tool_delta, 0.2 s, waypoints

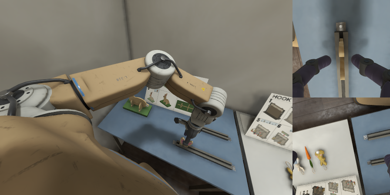R 537 287 -47, 0 100 0, -76 0 64, 126, tips 0 -74 146, 0 74 147. L 211 538 213, 0 100 0, 41 0 91, 29, tips 0 23 146, 0 -23 147. Base. Head 40 46. Camera 656, 0 72 70, 100 0 0

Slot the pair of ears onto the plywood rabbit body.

R500500500i500500500 L500500525500499500501i500499500 B500500500 E499500
